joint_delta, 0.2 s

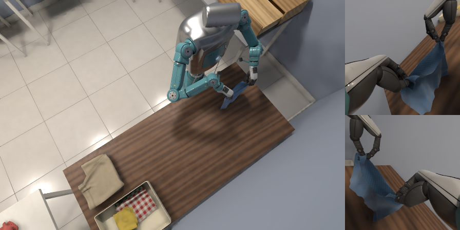R joints 49 43 -39 136 40 -83 47, 454 -123 240, 16 19 -97, 91 34 22, 0, tips 15 36 125, 21 48 125, 6 48 125. L joints 46 23 -37 133 29 -97 41, 453 66 237, 13 -19 -97, -92 34 -19, 0, tips 16 -39 123, 21 -54 125, 5 -53 124. Torso joints 306. Base. Camera 650 -747 1487, -24 17 -96, 57 82 0

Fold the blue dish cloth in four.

R555475520496539436532500t504533484i497478488m498490494 L542482526498526459515500t502483493i499512495m500505497 B500500500
